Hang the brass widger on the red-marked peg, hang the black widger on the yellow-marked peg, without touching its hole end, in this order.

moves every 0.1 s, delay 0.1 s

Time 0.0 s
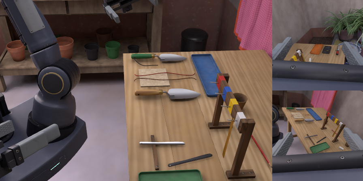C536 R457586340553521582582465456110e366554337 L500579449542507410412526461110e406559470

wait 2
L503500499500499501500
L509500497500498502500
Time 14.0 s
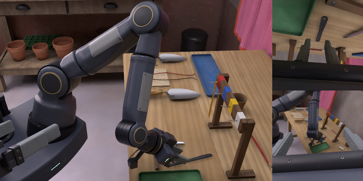C536 R457586340553521582583465456110e365554338 L537683409569568524467500594030e508585445

L513503507
L518506510500502500500
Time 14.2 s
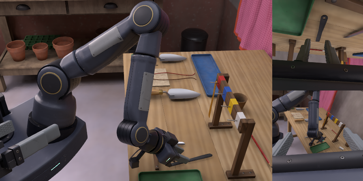C536 R457586340553521582583465456110e365554338 L539684410570568524468500595030e508585446

L519510511
L516512509
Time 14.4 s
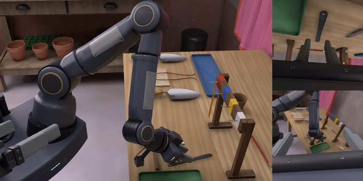C536 R457586340553521582583465456110e365554338 L544685412570568523469500595030e509585447

L510512504500501499500
L505509501
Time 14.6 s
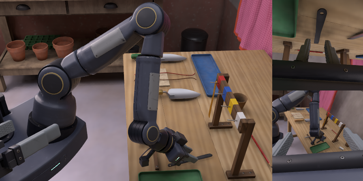C536 R457586340553521582583465456110e365554338 L547688414570568523469500595030e510587449

L502505501
L500502501
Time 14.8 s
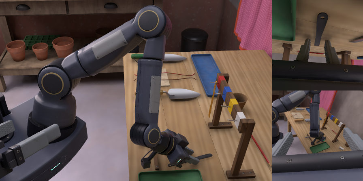C536 R457586340553521582583465456110e365554338 L548690414571567522470500595030e511589448

L499500501
hold
L499500501500500501470
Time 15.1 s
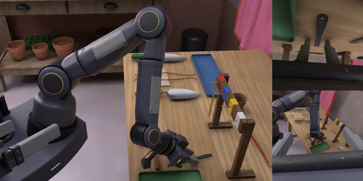C536 R457586340553521582583465456110e365554338 L548690414571567522470500595030e511589448

hold
hold
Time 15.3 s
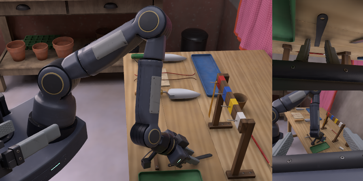C536 R457586340553521582583465456110e365554338 L548690414570568522470500595030e511589449

hold
hold
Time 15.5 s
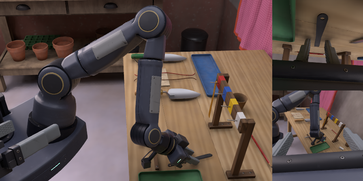C536 R457586340553521582583465456110e365554338 L548690414570568522470500595024e511589449

hold
hold
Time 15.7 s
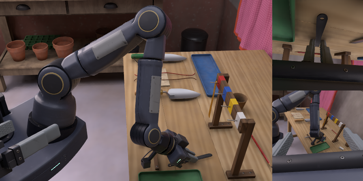C536 R457586340553521582583465456110e365554338 L548690414570568522470500595011e511589449

hold
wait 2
L499492501498498499500e498497505
